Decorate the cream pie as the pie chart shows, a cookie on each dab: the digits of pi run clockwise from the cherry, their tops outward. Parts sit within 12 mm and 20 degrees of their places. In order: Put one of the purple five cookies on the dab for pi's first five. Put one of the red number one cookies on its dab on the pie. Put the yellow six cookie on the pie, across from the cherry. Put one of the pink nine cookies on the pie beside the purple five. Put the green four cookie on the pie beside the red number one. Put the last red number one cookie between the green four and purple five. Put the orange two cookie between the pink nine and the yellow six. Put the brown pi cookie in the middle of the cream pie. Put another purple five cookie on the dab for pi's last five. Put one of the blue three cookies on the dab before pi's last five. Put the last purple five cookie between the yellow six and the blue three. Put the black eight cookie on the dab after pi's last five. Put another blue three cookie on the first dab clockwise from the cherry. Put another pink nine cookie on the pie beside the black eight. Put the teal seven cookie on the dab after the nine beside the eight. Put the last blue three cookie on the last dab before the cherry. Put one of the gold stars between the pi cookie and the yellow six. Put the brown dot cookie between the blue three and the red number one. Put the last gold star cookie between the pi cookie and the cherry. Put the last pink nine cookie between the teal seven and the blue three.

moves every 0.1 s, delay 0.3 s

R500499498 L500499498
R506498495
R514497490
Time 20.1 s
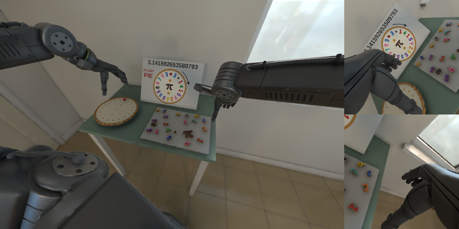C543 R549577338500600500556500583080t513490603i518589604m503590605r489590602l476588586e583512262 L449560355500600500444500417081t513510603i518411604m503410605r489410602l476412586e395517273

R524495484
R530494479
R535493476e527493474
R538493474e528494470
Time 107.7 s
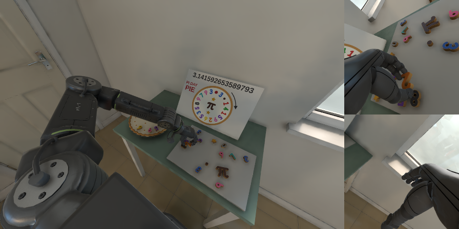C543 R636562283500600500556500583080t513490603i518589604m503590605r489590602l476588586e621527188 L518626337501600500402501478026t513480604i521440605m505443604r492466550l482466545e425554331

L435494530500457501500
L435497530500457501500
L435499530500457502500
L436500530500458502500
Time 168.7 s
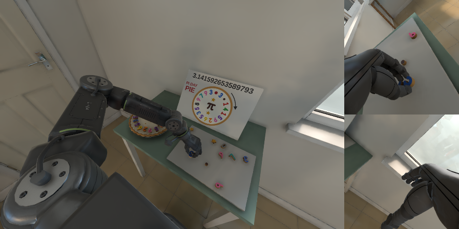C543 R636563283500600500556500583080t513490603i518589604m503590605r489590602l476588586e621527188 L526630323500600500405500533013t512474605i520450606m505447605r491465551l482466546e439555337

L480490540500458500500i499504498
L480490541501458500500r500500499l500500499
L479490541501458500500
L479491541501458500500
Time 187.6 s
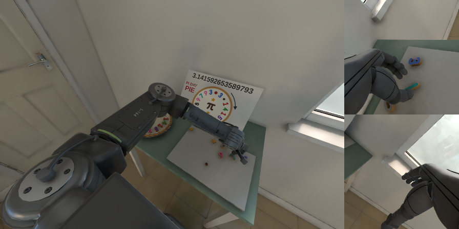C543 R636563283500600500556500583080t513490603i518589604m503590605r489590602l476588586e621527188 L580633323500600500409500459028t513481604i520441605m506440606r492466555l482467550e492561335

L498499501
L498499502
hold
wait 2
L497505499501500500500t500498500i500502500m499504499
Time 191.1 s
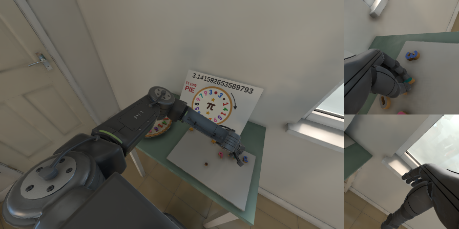C543 R636563283500600500556500583080t513490603i518589604m503590605r489590602l476588586e621527188 L579637324500600501409500459003t513469604i520454606m505453605r492466553l482467548e490564335

L436497542499501500500e438489509
L435499543e437487505
L435497543500501500500e438486500
Re500500501 L435493543500501500500e442484496
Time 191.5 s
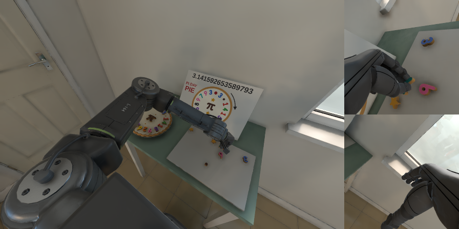C543 R636563283500600500556500583080t513490603i518589604m503590605r489590602l476588586e621527188 L565630334500600501409500459003t513470605i520454606m505453605r492466551l482467546e475557340

L436488543500501500500e444481491
L436485542e446486488
L437484542500501501500e449491485
L436485543500501501500
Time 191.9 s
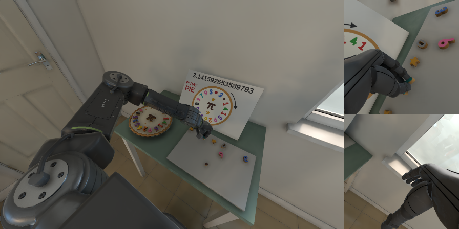C543 R636563283500600500556500583080t513490603i518589604m503590605r489590602l476588586e621527188 L540629351500600501408501461003t513470605i520454606m505453605r492466551l482466546e448551340

L436490543500502501500
L436493543
L436497543500502500500
L436499543
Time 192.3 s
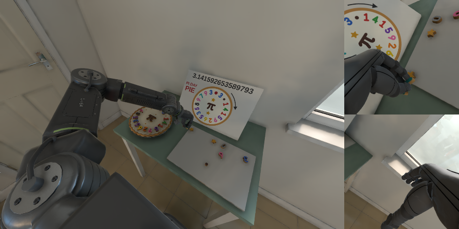C543 R636563283500600500556500583080t513490603i518589604m503590605r489590602l476588586e621527188 L521624364500600500408500461003t513470605i520454606m505453605r492466551l482466546e434549335

L435500543
L435499543
L436499542501502500500e496505498
L437499542
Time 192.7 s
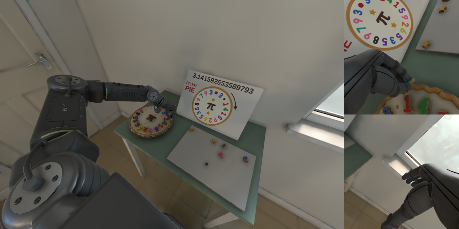C543 R636563283500600500556500583080t513490603i518589604m503590605r489590602l476588586e621527188 L496623381500600500407500463003t513470605i520454606m505453605r492466551l482466546e421552328

L441500540
L447502536501501501500
L459506527
L473509518
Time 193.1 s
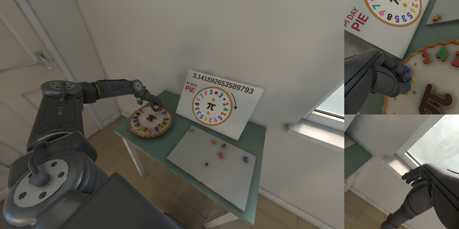C543 R636563283500600500556500583080t513490603i518589604m503590605r489590602l476588586e621527188 L476623394501600500407501464003t513470605i520454606m505453605r492466551l482466546e419554327

L485507509
L494504503
hold
hold
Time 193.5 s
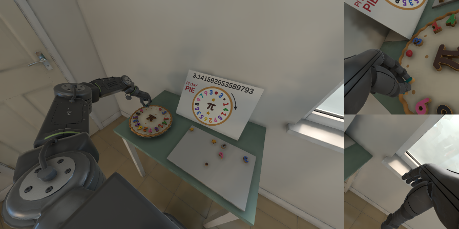C543 R636563283500600500556500583080t513490603i518589604m503590605r489590602l476588586e621527188 L461625405501600500406501465003t513470605i520454606m505453605r492466551l482466546e424558330

hold
hold
hold
L501499498
L501499497
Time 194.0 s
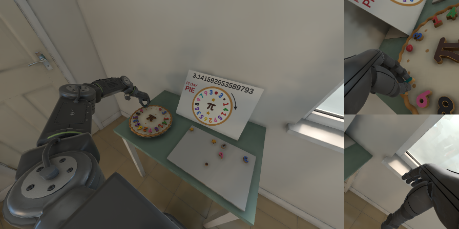C543 R636563283500600500556500583080t513490603i518589604m503590605r489590602l476588586e621527188 L459626406500600501406500465003t513470605i520454606m505453605r492466551l482466546e426559331

hold
hold
hold
L501503500499504500500
L501509500499507499500
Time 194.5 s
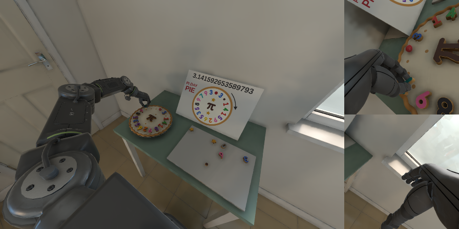C543 R636563283500600500556500583080t513490603i518589604m503590605r489590602l476588586e621527188 L459626406500600501406500465003t513470605i520454606m505453605r492466551l482466546e425559331

L501512500499508499500
L501511499500506500500
L500508499
L500505498
hold
